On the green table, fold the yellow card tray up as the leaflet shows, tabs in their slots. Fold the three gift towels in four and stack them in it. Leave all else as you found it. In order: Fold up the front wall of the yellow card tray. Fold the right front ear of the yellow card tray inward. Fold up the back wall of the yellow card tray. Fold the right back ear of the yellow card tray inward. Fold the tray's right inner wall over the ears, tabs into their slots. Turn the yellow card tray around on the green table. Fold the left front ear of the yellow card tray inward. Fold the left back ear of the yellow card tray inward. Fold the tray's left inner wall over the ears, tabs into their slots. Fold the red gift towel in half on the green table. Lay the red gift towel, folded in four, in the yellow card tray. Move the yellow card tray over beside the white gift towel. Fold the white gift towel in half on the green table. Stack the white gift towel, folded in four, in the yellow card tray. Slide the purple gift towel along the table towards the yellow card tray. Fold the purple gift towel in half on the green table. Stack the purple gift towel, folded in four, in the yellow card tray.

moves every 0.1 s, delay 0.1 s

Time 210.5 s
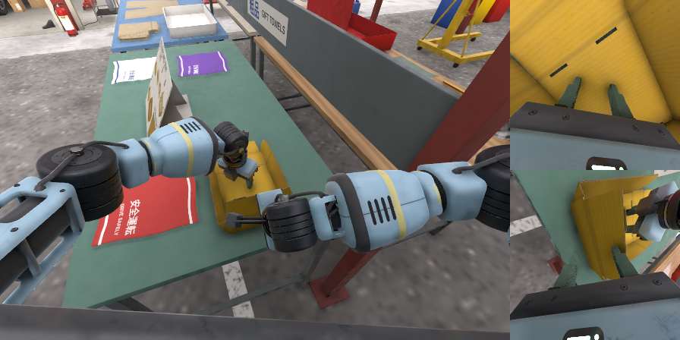C549 R504624322484582555477443579060e587560296 L489645364510598516586500449050e432567303

R497508511
R497508510
hold
hold
R500503501
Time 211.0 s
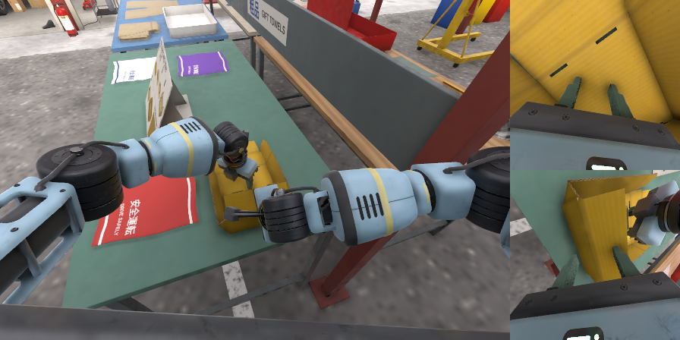C549 R502626327484581556477442578063e586561296 L489645364510598516586500449050e432567303

hold
hold
R500504503498500499497
R499504505
R498504506498500500497
R498503506498500500500
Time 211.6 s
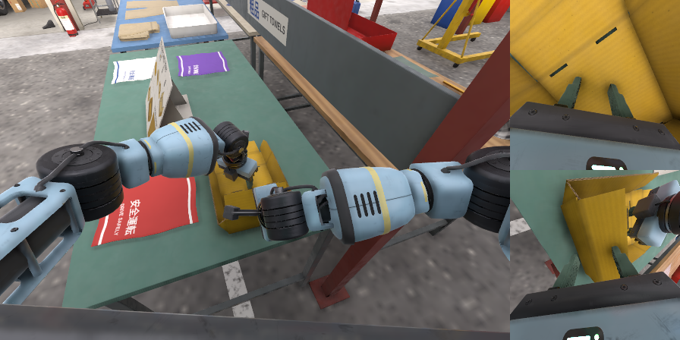C549 R502627328484582555477442579058e585561296 L489645364510598516586500449050e433567303

R498504506498500499497
R498504506497500499500
R499505505
R499505504498499499500
R499505504497499499505
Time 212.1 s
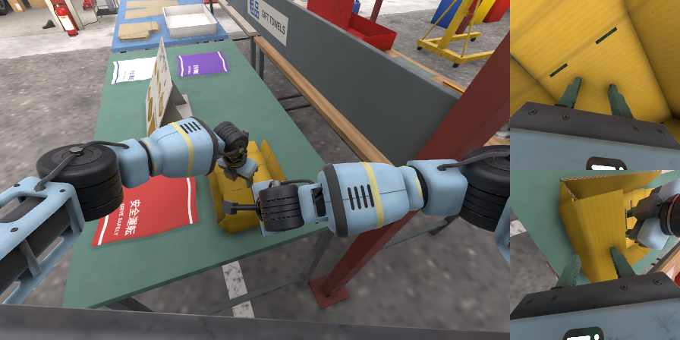C549 R501628330485583553477445580055e584561297 L489645364510598516586500449050e432567303

R499506503
R499505503498500500503
R499506502497500499500
R499506503497500499500
R499506502497500499500
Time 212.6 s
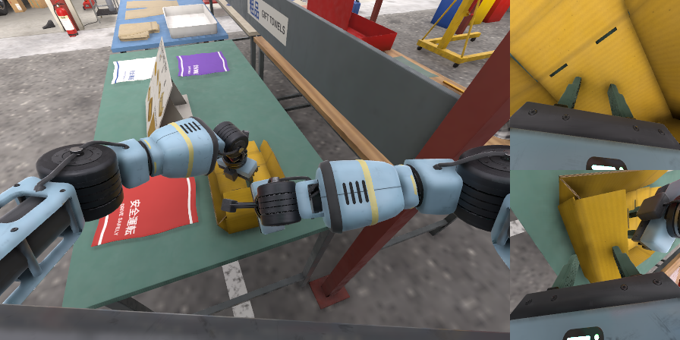C549 R501629331486586550476448582062e583561297 L489645364510598516586500449050e432567303

R500506502
R500506502497500500500
R500507501497500499500
R500507501497499499500
R500508501496499499500
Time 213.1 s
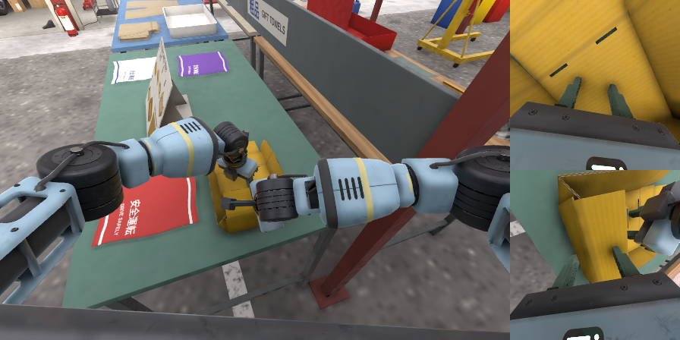C549 R501631331487587547476451584063e582561297 L489645364510598516586500449050e432567303

hold
R500508500497500499500
R500509500496500499500
R500501502500500500500
R501501500500500500500
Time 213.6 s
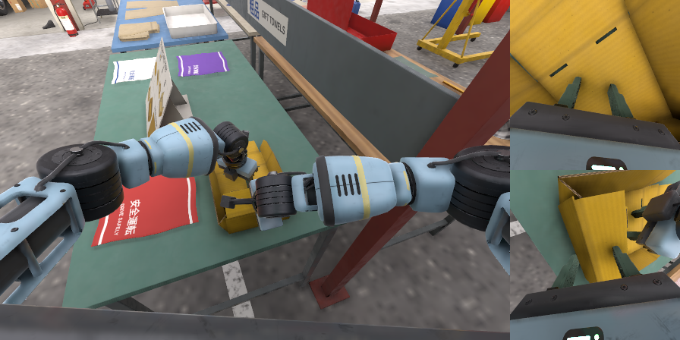C549 R501632332487588545475453585063e581561297 L489645364510598516586500449050e433567303

hold
hold
hold
hold
R501503499497500499497
R501503499497500499496
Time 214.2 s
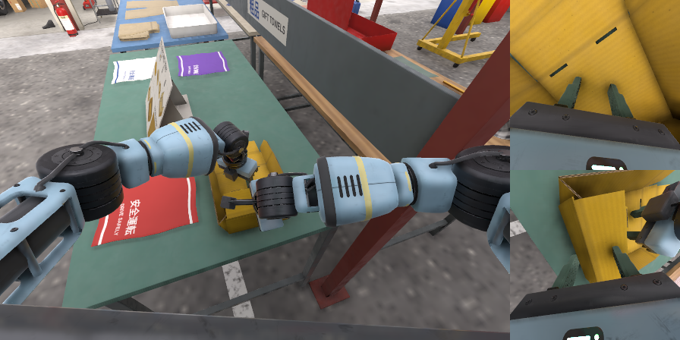C549 R501631331487588545475453585063e582561297 L489645364510598516586500449050e432567303

R501503499
R501503499498500500497
R501503499497500500500
hold
R501503500
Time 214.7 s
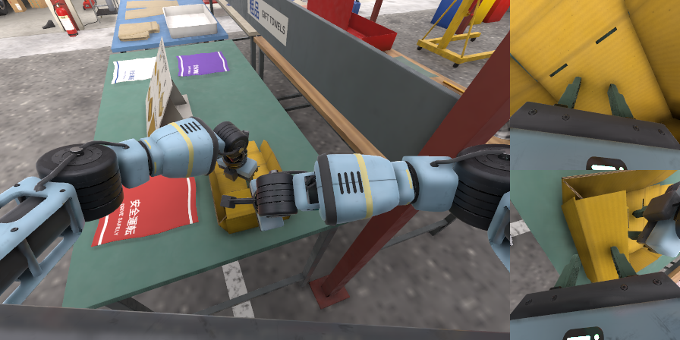C549 R501631330487589543475455586056e582561297 L489645364510598516586500449050e433567303

R502503500498500499500
hold
R501503500499501500497
R501503501499501500500
hold
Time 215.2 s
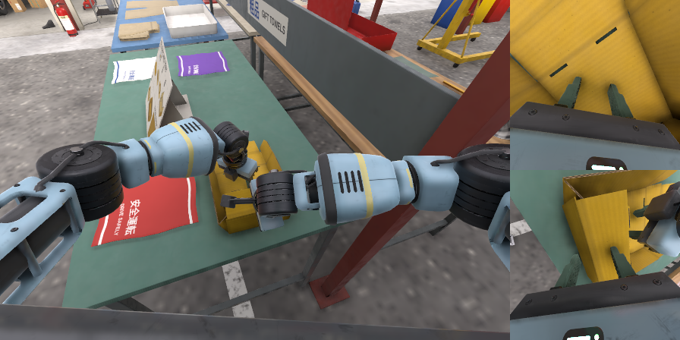C549 R501630330487590543475455586054e582561297 L489645364510598516586500449050e433567303

hold
hold
hold
hold
R501504501
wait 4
R501505501
hold
hold
R501504500
hold
hold
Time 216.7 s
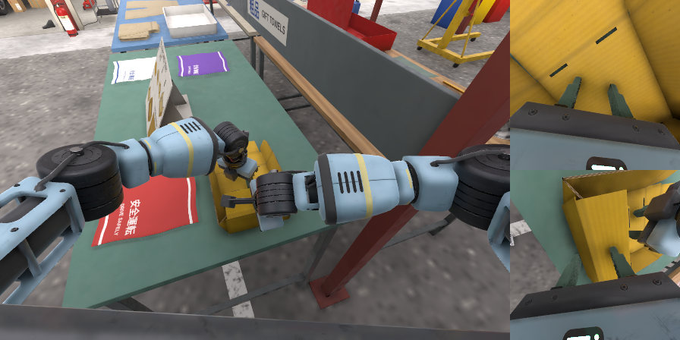C549 R501631330488590543476455586054e582561297 L489645364510598516586500449050e433567303

L500491502
L499481502
L501477502500496498500
L502483499498492497503
L504485500497490496500
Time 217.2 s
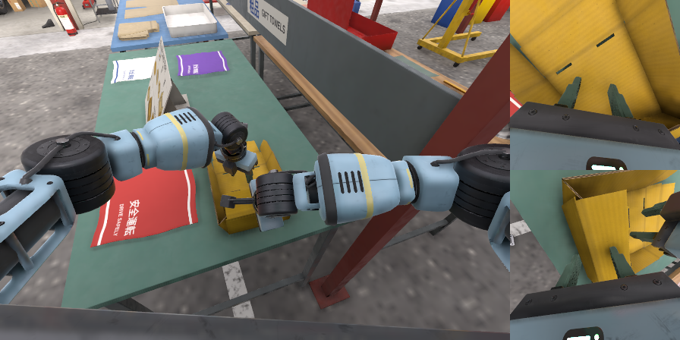C549 R501631330488590542475456586054e582561296 L489638364510598516588498453050e430563303

L506488501496489496503
L507492501496489496500
R501505500 L508493501496488495500
L509493502496488495500
L510495502496489496503
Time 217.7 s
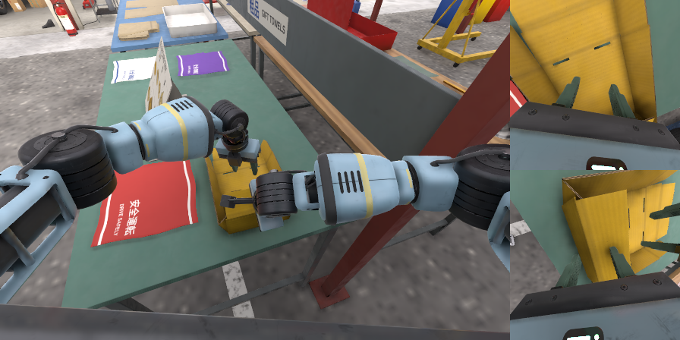C549 R501631330487590542475456586054e582561297 L492631365515598512596488473054e431561304

L511496502496489496500
L511497502496488495500
L511498501496488495500
L511498502496489496503
L511499502497489496500
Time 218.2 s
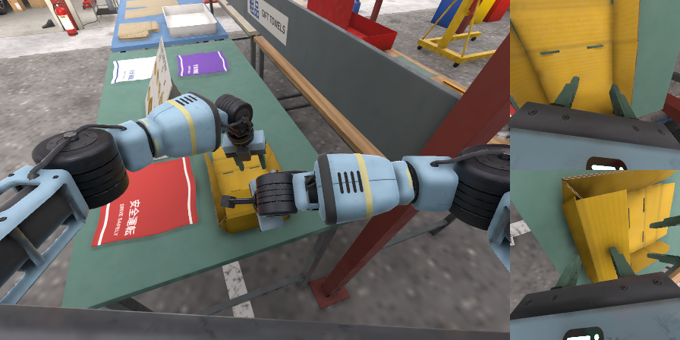C549 R501631330487590543475456586054e582561297 L498629366521597508598479496060e435561304

L512501501497488496500
L513501500497488496500
L515500498497488497500
L516501497497488498500
L517502496497488497500
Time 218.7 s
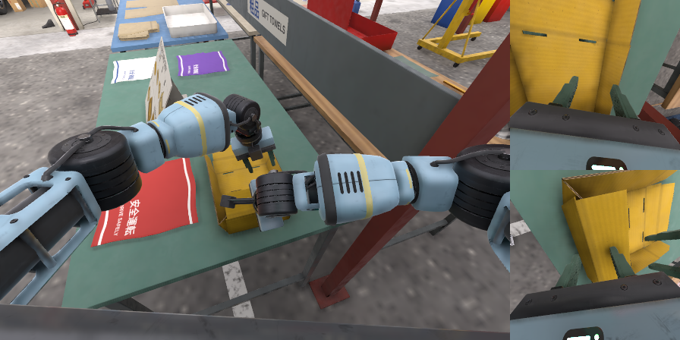C549 R501631330487590543475456586054e582561297 L506628365526596508594473519060e440561304

L518502496497488497500
L517501496497488498500
L516501498497488497500
L514504500497489497500
L511517501498493499500
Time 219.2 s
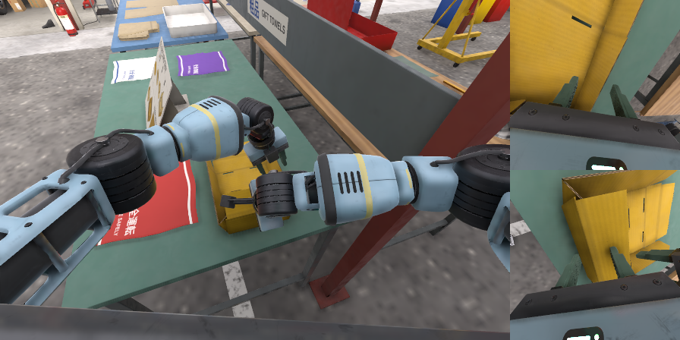C549 R501631330487590543475455586054e582561297 L515629364529595509586470542060e446562303

L508528502
L504521501
R501503499 L501507501
L499501501
hold
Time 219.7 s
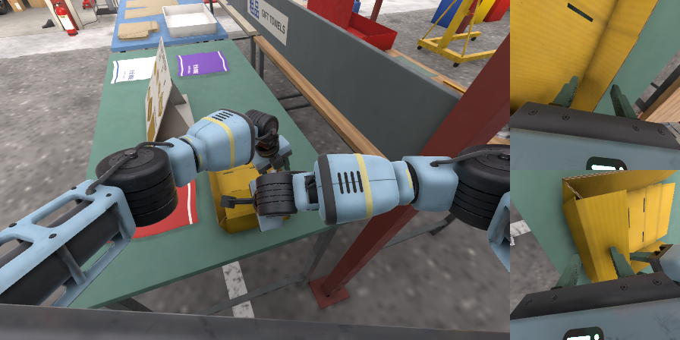C549 R501631330488590543475456586054e582561296 L518637364529595509584471546060e455566300

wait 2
L499500500
L497500500
L495500499
L495500499500500499500
L496500499
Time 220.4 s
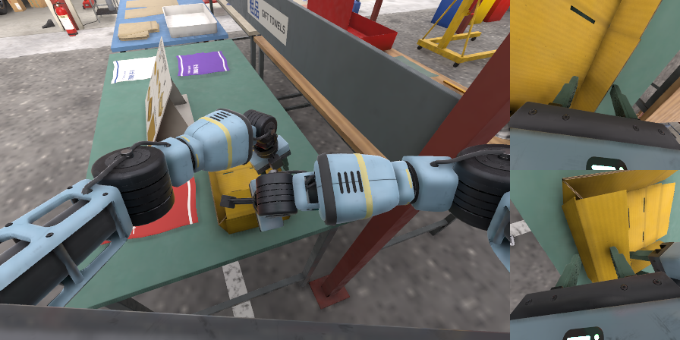C549 R501631330488590542475456586054e582561296 L517637364529595509584471546060e453566301

L496500498
L496500498
L494500499
L494500499
R502504500 L494500499
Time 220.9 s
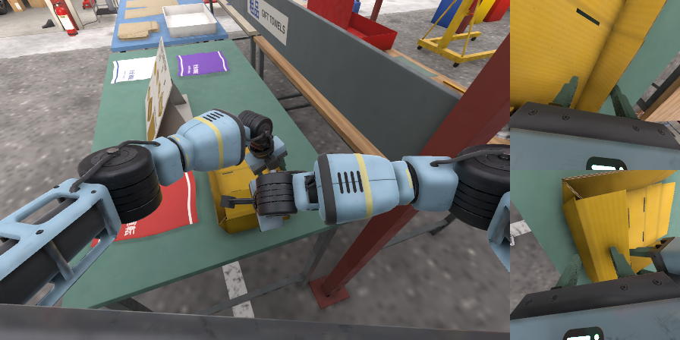C549 R501631330487590542475456586054e581561296 L514636363530595509584469546061e448566302

L494501499
L494501498
L494501498
R502503501 L493501498
hold
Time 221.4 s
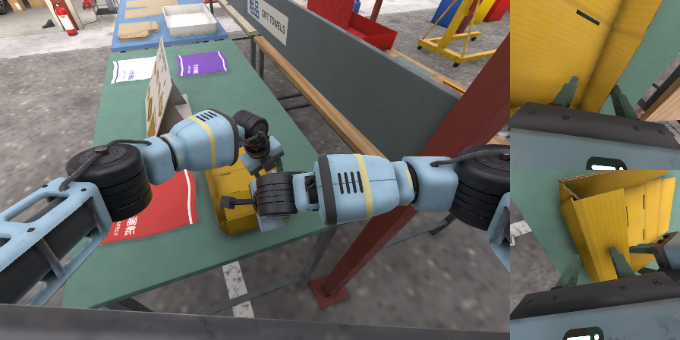C549 R501631329487590542475456586054e582561296 L512636362530595509584469545061e443566302

L496502499
hold
hold
hold
hold
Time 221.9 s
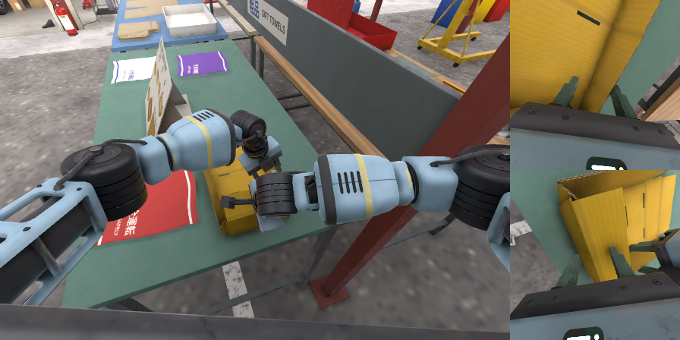C549 R501631329487590542475456586053e582561297 L511635362530595509583469545061e442566303

R502504501
R502503501
hold
hold
L504491504
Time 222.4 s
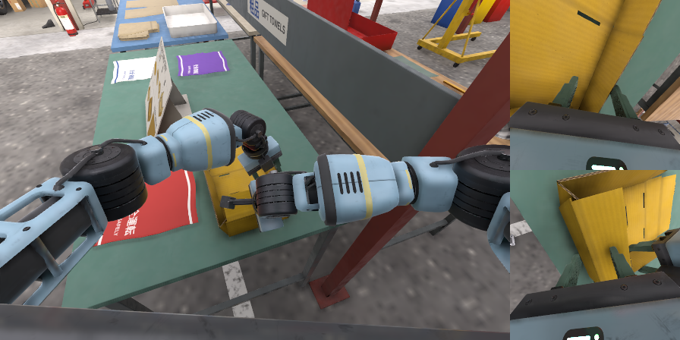C549 R501631329487590542475456586053e582561297 L511635362530595509583469545061e442566303

L508480509499501500503
R503503501 L504477509500504501503
L495485506500507502503
L488491504500511503500
L485495502500513503506
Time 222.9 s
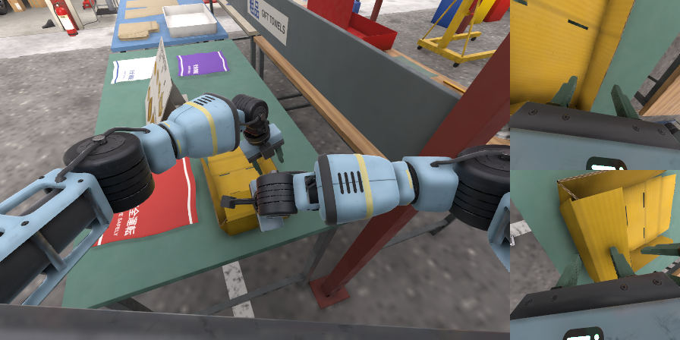C549 R501631330487590542475456586054e582561296 L511627366529596507587471539066e446562303

L482497500501513503500
L479499498501513503504
L478499497500513503500
L478500496500513504504
L479500495500513504500
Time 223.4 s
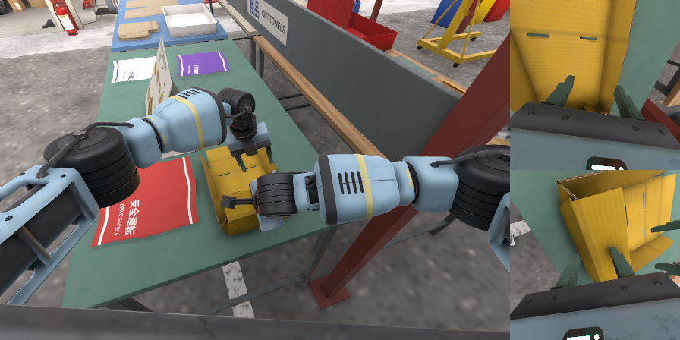C549 R501631330487590542475456586054e582561296 L500625365524597501596476515078e440560304

L480500494500513503504
L482500494499513503500
R501503500499500499500 L485502493498512503503
L487504491497512504500
R501504500 L488507490496512504504
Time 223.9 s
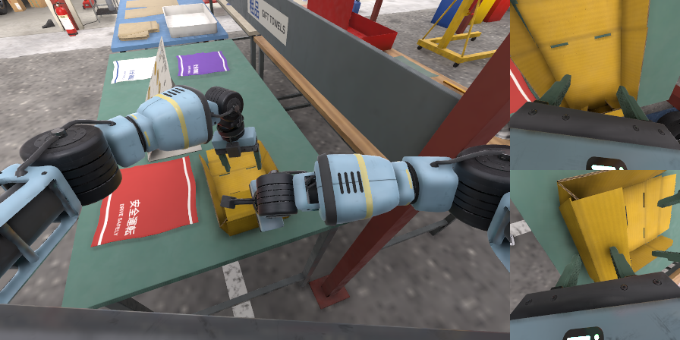C549 R501631330487590542475456586054e582561296 L490626361518598495598482492085e433559304

L489510490495512504500
R501503500 L490513489495512504503
L491514488495512503500
L491514488496512503500
L495509493498507502500
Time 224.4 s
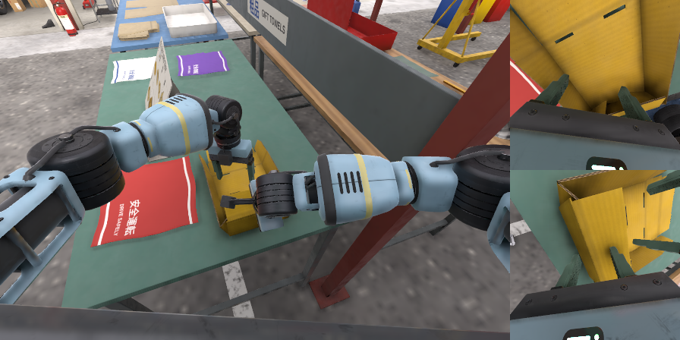C549 R501631330487590542475456586054e582561296 L484632355509598483595487470092e433561304

L499503498499502501500
L500500500
hold
hold
R501503500500500500500 L501501499
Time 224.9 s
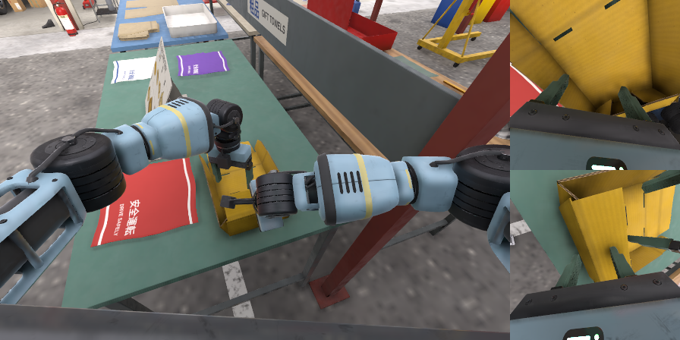C549 R501631330487590542475456586054e582561296 L483633353506598481593488467092e434562304

R501502499 L501501497
R502501499500499500500 L501501496
R501500499501499500500 L502500496
R501500499501499500500 L502500495
R501499499501499500500 L501500495
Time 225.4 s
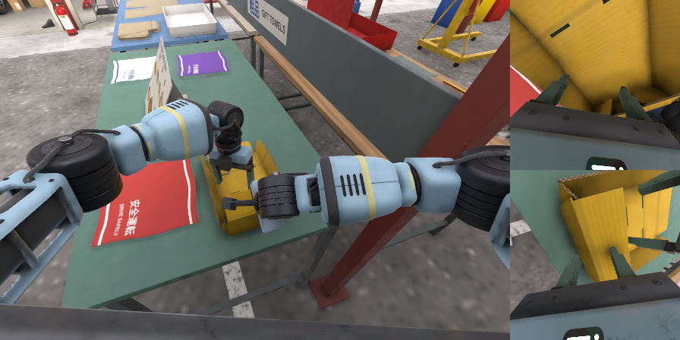C549 R501631329486589544474454585053e582561296 L484633352506598482593488467092e432563304

R501499499 L501501496
R501499499501499500500 L501501496
L502500496
R500499500501499500503 L502500496
R500499500502499500500 L502500496
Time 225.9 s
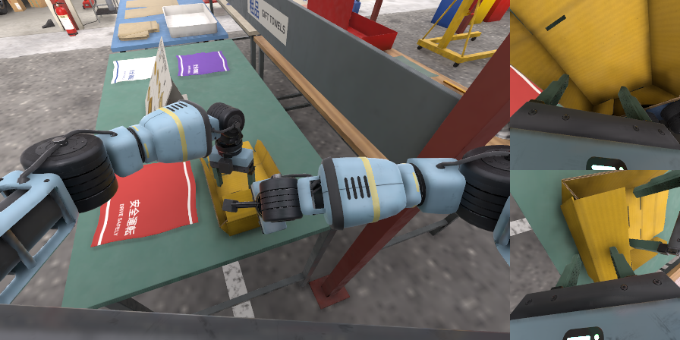C549 R502630329485588545473452584054e584561296 L485633349506598482593488467092e430563304

R500499499 L501501496
R500499499501500501500 L501501495
R500499499501499501500 L501500495
R500499500501499500500 L501500496
R500498500501499500500 L502500496
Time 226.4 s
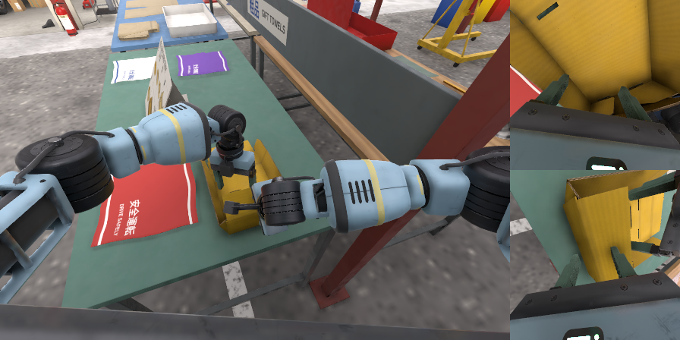C549 R502629328484586548472450582056e585561296 L486633347506598482593488467092e429563303

R500498499501499500500 L502501496
R500499499501499500500 L501501496
hold
hold
hold
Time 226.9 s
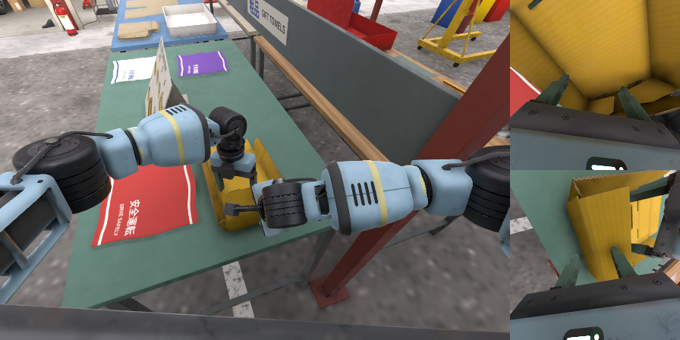C549 R502628328483585549471448581056e585561296 L486633345506598482594488467092e428563303

R500500501500500500500
hold
R500501502 L500501500
R499501503 L500502501
R499501503499500500500 L500503502
R499501504 L500503502
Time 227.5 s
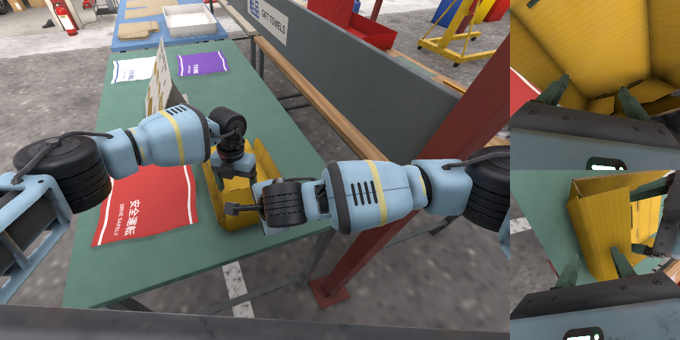C549 R501628329483585549471448580056e585561296 L486634346507598482594488467092e428563303

R499501504499500500500 L500502502
R498501504499500499500 L499503502
R498501504499500499500
R498501505499500500500 L500503501
R499502505 L500503501
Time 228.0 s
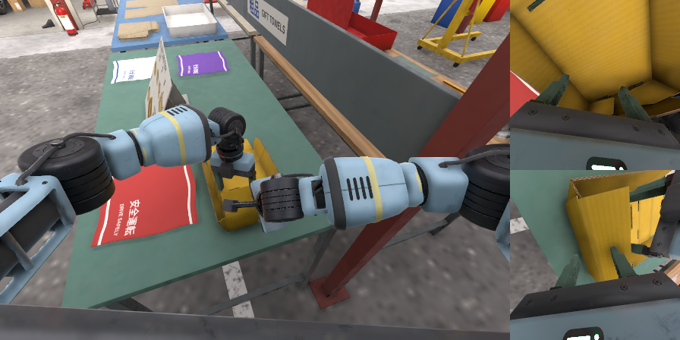C549 R501628330483586548471450581056e584560296 L486635347507598481594487467092e429564303

R499502504499500500500 L500504501
R499503504 L500504501
R499503504 L500504501
R499504504499500499500 L500504500
R499505503 L500503500
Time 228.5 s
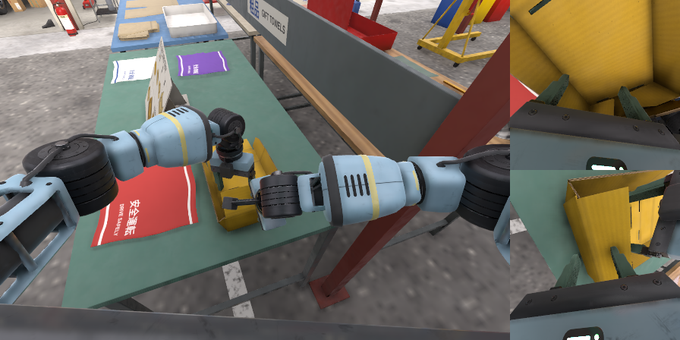C549 R501629331483587546471451582056e583560296 L485636348507598481594487468092e430564303

R499505503 L501503500
R499506503498500500500 L501504500
R499507502 L501504500
R500500500500500500500 L500500500500500500500
R500499501499500499500 L501499499500501500500
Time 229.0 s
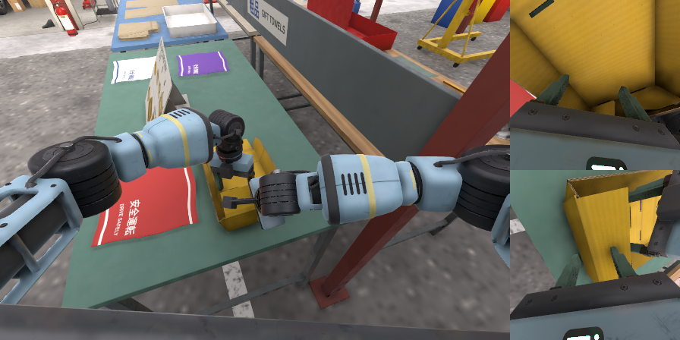C549 R500630332483587546470452582056e583561296 L485638349507598481594487468091e431565303

R499500502
hold
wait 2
R500501501499500500500 L501501499
R500502500 L501501498501502500500
R500502499499501500500 L502501497
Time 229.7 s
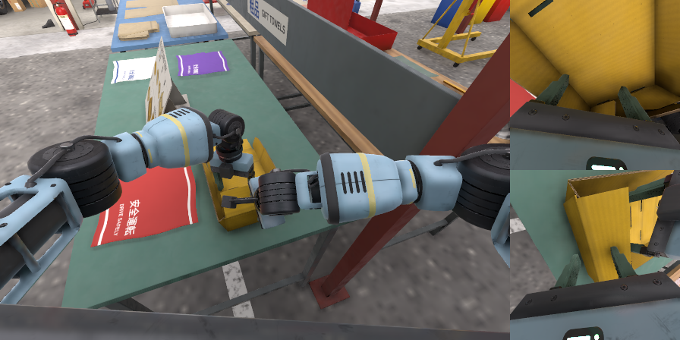C549 R500630332484588545470453583056e583560296 L485638349507598481594487468092e431565303

R501502497 L502501496
R501503497 L501501496
R502503497 L501501496
R502503496 L501501496
R502503496 L501501497
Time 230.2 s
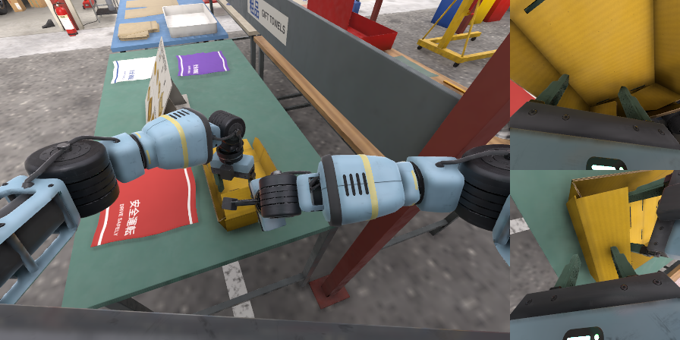C549 R501630330484588545471453583056e583561296 L486638347507598481594487467092e430565303

R502503497 L501501497
R501503498
hold
hold
hold
R500505500 L500501501
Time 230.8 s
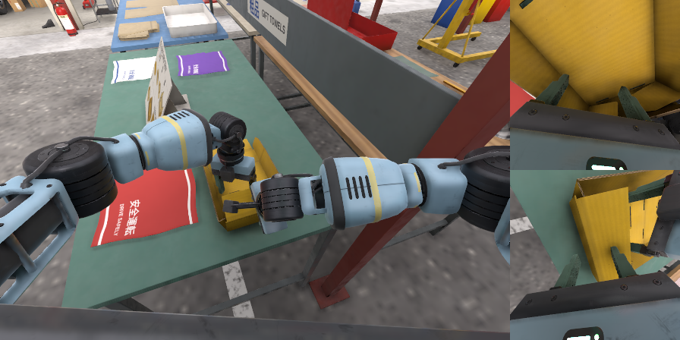C549 R501630329484588545471452583057e584561296 L486638346507598481593487467092e430565303

R500506500 L499502501
R500507500 L500502501
R500507500 L500501502
R500508500 L500500502
R500509500 L500500502
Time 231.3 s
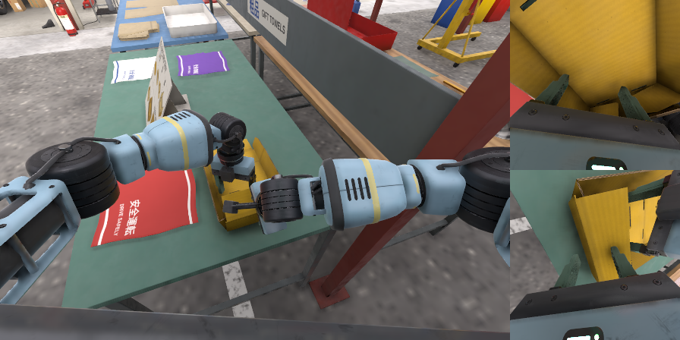C549 R501630329484588546471452582057e584561296 L486639347507598481593487467092e430566303

R501509500 L500501501
R501510500 L500501501
R501511500
R501511499 L501500501
R501512499 L501500502
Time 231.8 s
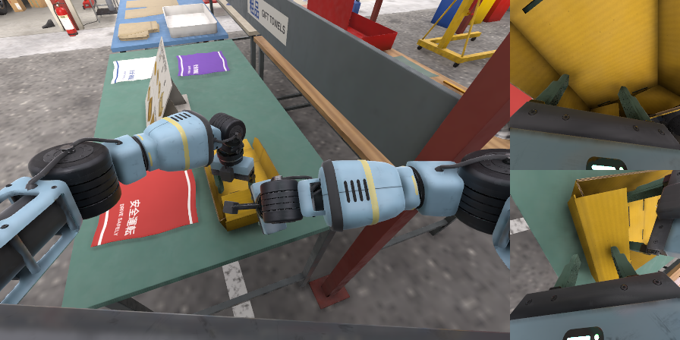C549 R501631330483587546471451582057e584562296 L485639348506598481594488467092e431566303

R500512500
R500512500 L501499501
R500500501500500500500 L500500501500500500500
R500500500
hold
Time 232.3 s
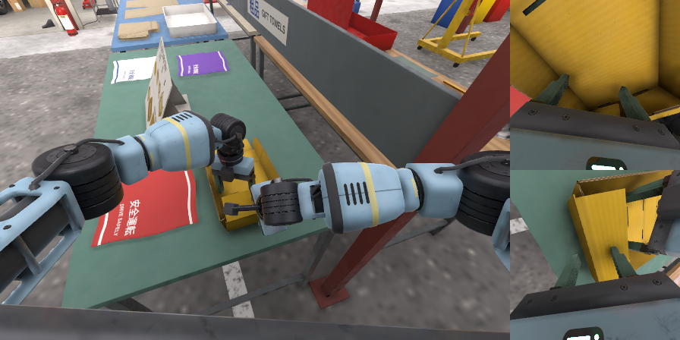C549 R501631330483586548471449581057e584563295 L485640348506598481594488467092e432566303

hold
hold
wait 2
L500500501
R500504499
R500506499
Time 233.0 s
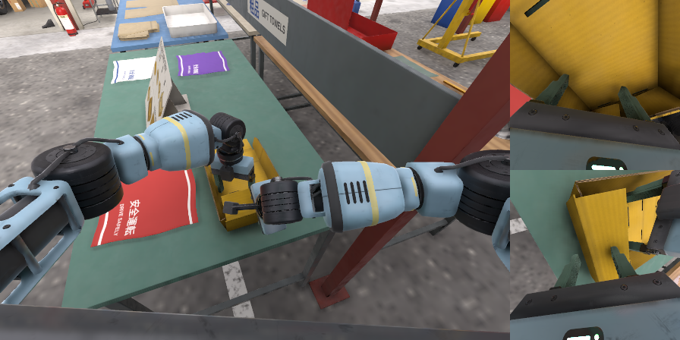C549 R501631330483587547471450581057e584563295 L485640348506598482594488467092e432566303

R500507499
R500507499 L500501501
R500508499
R500508499
R500509499
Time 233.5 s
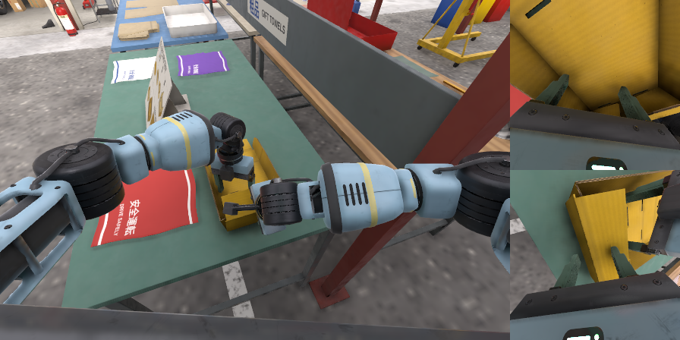C549 R501632330483586548471449581057e584563295 L485640349506598482594488467092e432566303

R500510499 L501500500500501499500
R500510499
R501511499 L501499501
R501512499
R500512499
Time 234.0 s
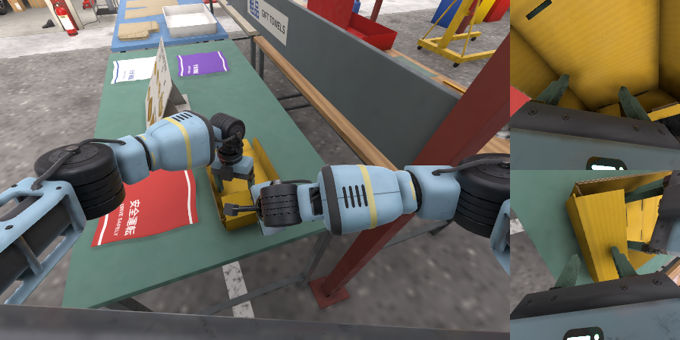C549 R501633331483586549471448581057e584564295 L485640349506598482594488467092e433566303

R500500500499500500500 L500500500500500500500
R501500499498500499500 L501500501
R500501499 L500499501
hold
hold
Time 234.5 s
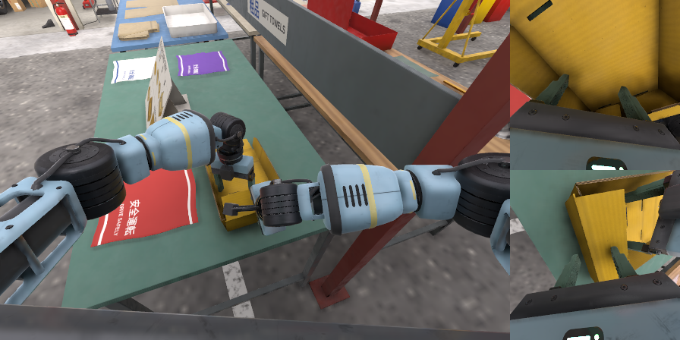C549 R501632330483586548471449581057e584564295 L485640349506598482594488468092e433566303

hold
R501503498497500500500 L498497509500501500500
L495494517
L494492518500499499500
R500503499499500499500 L494492515501498499495
L496491512503496500500
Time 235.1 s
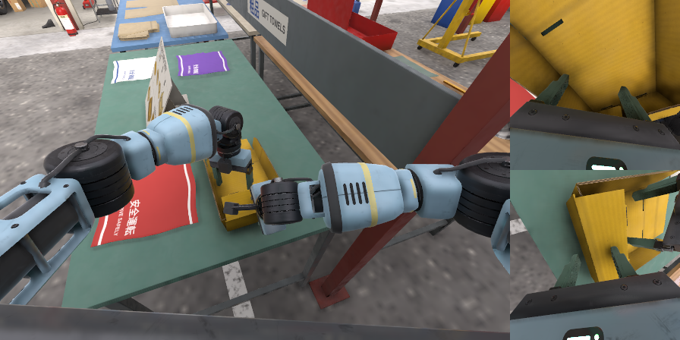C549 R501632330483587547471450582057e584563295 L483638355507598481594487467092e437565303

L497492508504495500495
L497492506504494499500
L497492505504493499496
L498493505504493499500
L498493504504494499496
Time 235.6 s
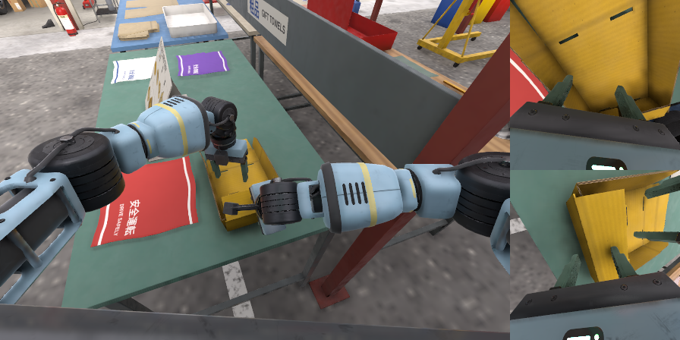C549 R501632330483587547471450581057e584563295 L481633359509599489596488476078e432562304

L497492503504494500500
L496492502504494500496
L496493501504494499500
L496494500503494499500
L498496499502496499500
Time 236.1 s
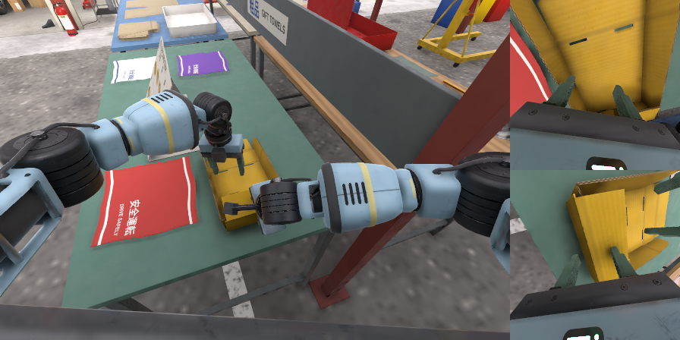C549 R501632330483587547471450581057e583563295 L479629361511599498598489487070e424560304

hold
L500500500
hold
R500503499499500500496
R500503500498500500500
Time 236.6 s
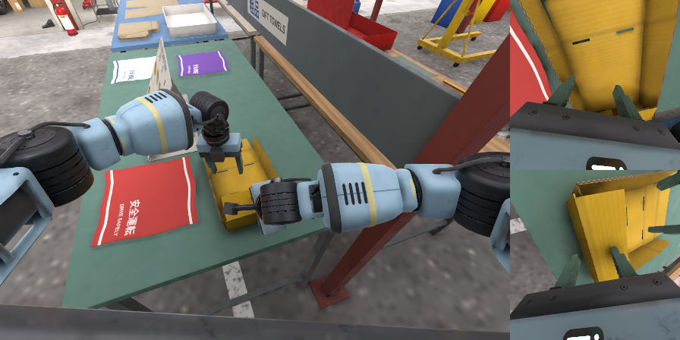C549 R501632330483587547471450581056e584563295 L479628361512599500599488490070e422559303

R499504500497500499497
R499504501496500498500
R498505501496500499496
R498504501496500499500
R499505500496500499500
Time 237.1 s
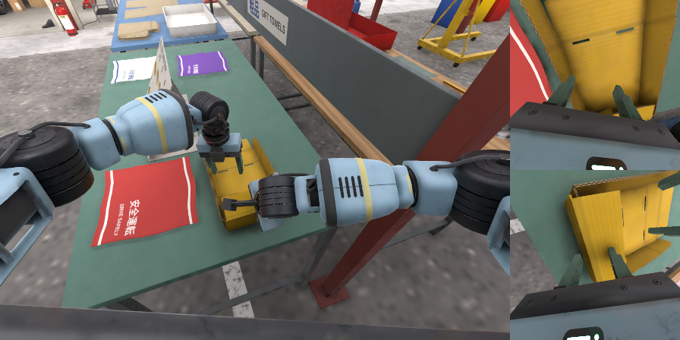C549 R500632332484588544470453583048e582563296 L479628361512599500599488490070e422559303

R499505500496500499500
R499505499
R499505498497500499500
R499505498496499499497
R499506499496499499500
